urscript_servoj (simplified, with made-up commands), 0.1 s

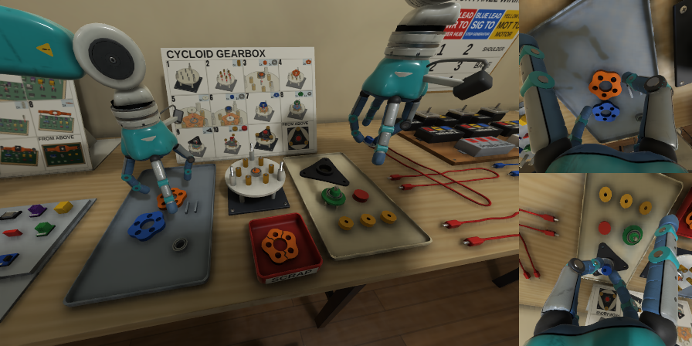R joints 73 68 -78 114 86 -77 2, 419 -274 138, 1 1 -100, 51 86 1, 15, tips 0 -13 123, 87 0 116, 0 15 124, -79 0 120. L joints 70 35 -79 89 -103 78 -2, 462 126 52, 0 0 -100, 34 -94 0, 65, tips 0 39 123, 96 0 109, 0 -39 123, -95 0 109. Torso joints 461. Base. Head -10 38. Camera 162 -15 287, 77 -14 -62, -18 -98 0
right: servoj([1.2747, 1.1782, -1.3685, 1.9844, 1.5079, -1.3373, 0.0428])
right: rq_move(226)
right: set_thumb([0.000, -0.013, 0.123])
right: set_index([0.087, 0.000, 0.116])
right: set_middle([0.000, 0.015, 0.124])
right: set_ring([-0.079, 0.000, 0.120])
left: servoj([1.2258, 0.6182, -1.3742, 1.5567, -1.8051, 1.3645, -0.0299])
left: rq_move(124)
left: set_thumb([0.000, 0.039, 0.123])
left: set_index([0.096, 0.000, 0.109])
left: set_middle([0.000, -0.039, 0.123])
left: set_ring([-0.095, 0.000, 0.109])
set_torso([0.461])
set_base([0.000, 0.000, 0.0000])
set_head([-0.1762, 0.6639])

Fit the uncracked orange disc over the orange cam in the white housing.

right: rq_move(255)
right: set_thumb([0.000, -0.006, 0.119])
right: set_index([0.086, 0.000, 0.117])
right: set_middle([0.000, 0.006, 0.119])
left: servoj([1.2152, 0.6102, -1.3811, 1.5485, -1.8161, 1.3541, -0.0295])
left: rq_move(125)
left: set_index([0.095, 0.000, 0.109])
left: set_ring([-0.096, 0.000, 0.109])
set_base([0.000, 0.000, 0.0002])
